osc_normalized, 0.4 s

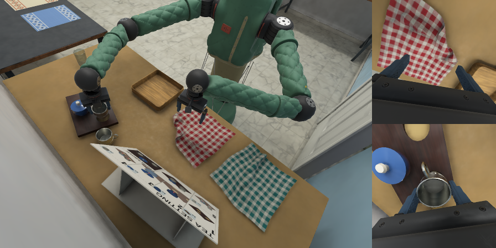R 1000 -294 879, -7 -10 -99, -84 54 0, 68. L 813 87 932, 0 0 -100, 0 -100 0, 110. Base. Camera 1325 276 1618, -54 -21 -81, -51 85 12

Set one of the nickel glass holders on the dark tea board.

[0.003, 0.001, -0.070, 0.000, 0.000, 0.000, -0.04, 0.000, 0.000, 0.000, 0.000, 0.000, 0.000, -1.00, 0.000, 0.000, 0.000]
